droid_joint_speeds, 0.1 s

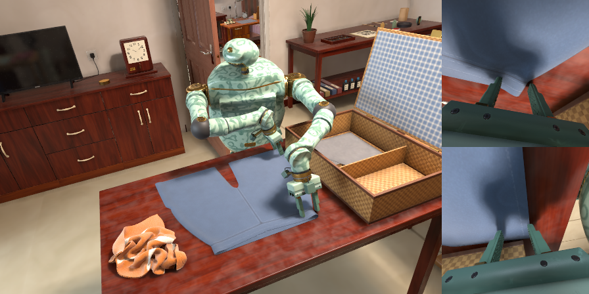R joints 103 1 -97 116 104 -78 28, 314 121 798, -12 32 -94, -94 -34 0, 48. L joints 105 14 -98 55 97 -86 91, 744 156 798, 35 14 -93, -35 94 1, 52. Torso joints 169. Base. Camera 1577 -104 1596, -86 -3 -51, 3 99 -10

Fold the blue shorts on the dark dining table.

[-0.03, 0.00, -0.02, -0.02, -0.03, 0.01, -0.02, 0.56, -0.03, 0.00, -0.01, -0.02, -0.03, 0.04, -0.01, 0.53, -0.001, 0.000, 0.000, 0.00]
